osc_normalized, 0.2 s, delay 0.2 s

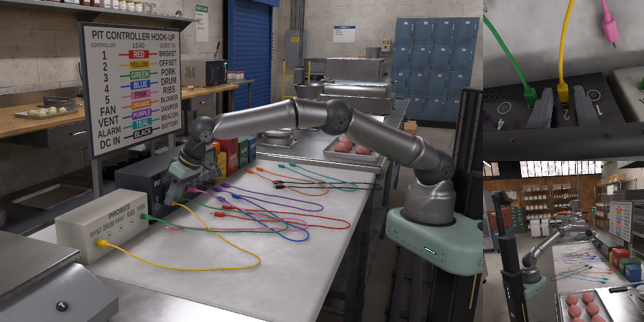R 809 -194 57, 35 -27 -90, 72 69 7, 27. Camera 1083 930 478, -38 -89 -26, -92 39 1

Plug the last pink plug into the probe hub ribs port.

[-0.019, 0.102, 0.055, -0.060, -0.036, 0.095, 0.51]
